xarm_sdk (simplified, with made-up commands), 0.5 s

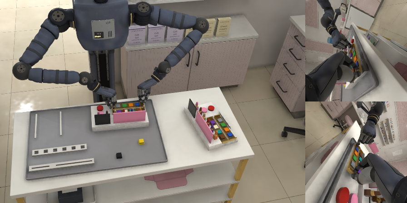R 395 -2 43, 37 13 -92, 6 99 16, 0, tips 15 38 124, 17 53 126, 7 45 63, -10 43 56, -22 42 51. L 382 175 42, 51 -15 -84, 5 99 -15, 0, tips 15 -40 125, 16 -56 125, 7 -44 66, -10 -42 59, -21 -40 54. Base. Camera 1764 -155 1468, -68 19 -71, 22 97 5
right.set_servo_cartesian([394.5, -2.0, 43.4, 170.0, 21.1, 173.1])
right.set_gripper_position(0)
right.move_thumb(15.4, 37.9, 124.4)
right.move_index(16.5, 52.8, 125.9)
right.move_middle(6.6, 44.6, 63.0)
right.move_ring(-9.9, 43.1, 56.0)
right.move_little(-21.8, 41.9, 50.7)
left.set_servo_cartesian([382.3, 175.3, 42.4, -170.0, 31.1, -177.8])
left.set_gripper_position(0)
left.move_thumb(15.3, -39.8, 124.6)
left.move_index(16.4, -55.8, 125.2)
left.move_middle(6.8, -44.2, 66.0)
left.move_ring(-9.7, -41.6, 58.8)
left.move_little(-21.4, -40.4, 53.6)
base.move(0.0, 0.0, 0.0)

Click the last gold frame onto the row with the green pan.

right.set_servo_cartesian([394.6, -2.1, 36.6, 170.0, 21.1, 173.1])
right.move_thumb(16.9, 51.0, 120.7)
right.move_index(18.4, 41.7, 121.9)
right.move_middle(6.6, 44.6, 62.9)
right.move_ring(-10.1, 42.6, 55.7)
right.move_little(-21.3, 41.4, 51.5)
left.set_servo_cartesian([382.7, 175.3, 36.4, -170.0, 31.2, -177.8])
left.move_thumb(15.9, -46.8, 122.5)
left.move_index(17.2, -50.7, 123.6)
left.move_middle(6.8, -44.2, 66.1)
left.move_ring(-9.9, -41.8, 58.2)
left.move_little(-21.8, -40.8, 52.9)
